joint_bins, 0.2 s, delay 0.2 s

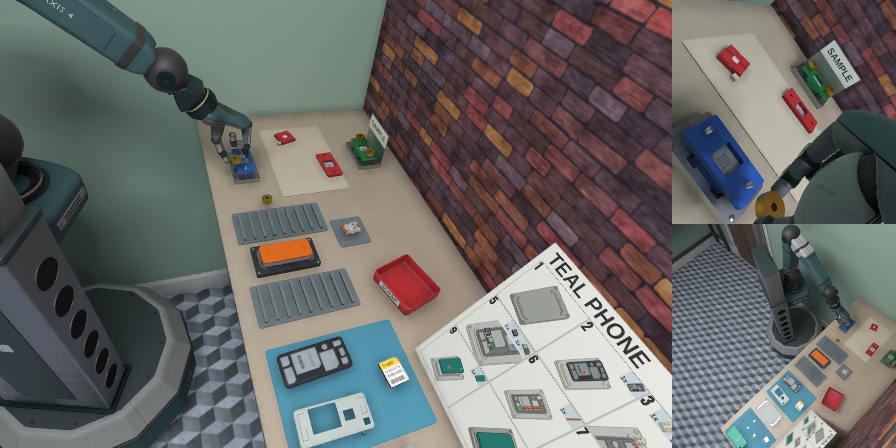R joints 72 -1 133 10 -14, 204 -411 76, -13 -8 -99, 49 -87 0, 10, tips 15 28 124, 16 62 125, 7 45 63. Torso joints 470. Base. Camera -522 -572 665, 68 -9 -72, 3 -99 15

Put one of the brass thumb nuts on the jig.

118 135 122 127 129 0 128 128 128 128 128 128 128 128 128 128 128 128 128
